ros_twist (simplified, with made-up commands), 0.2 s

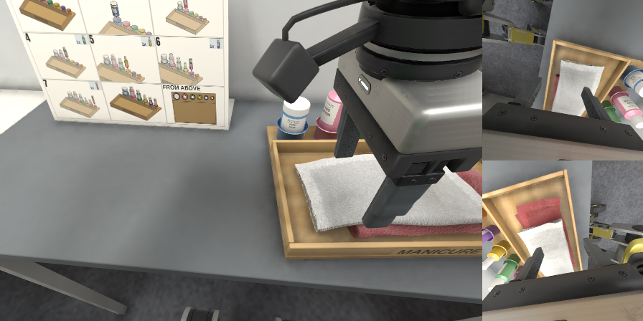R 290 -300 129, -1 13 -99, -99 -11 0, 77. L 268 -99 129, 2 -13 -99, 99 11 0, 77. Base. Head 6 47. Camera 119 8 301, 68 7 -73, 10 -99 0

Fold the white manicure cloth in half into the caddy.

right_twist: {linear: {x: 0.000, y: -0.001, z: 0.135}, angular: {x: 0.00, y: 0.00, z: 0.00}}
right_gripper: {position: 0.077}
left_twist: {linear: {x: -0.001, y: 0.000, z: 0.137}, angular: {x: 0.00, y: 0.00, z: 0.00}}
left_gripper: {position: 0.077}
cmd_vel: {linear: {x: 0.000, y: 0.000}, angular: {z: 0.00}}
head: {pan: 0.00, tilt: 0.00}
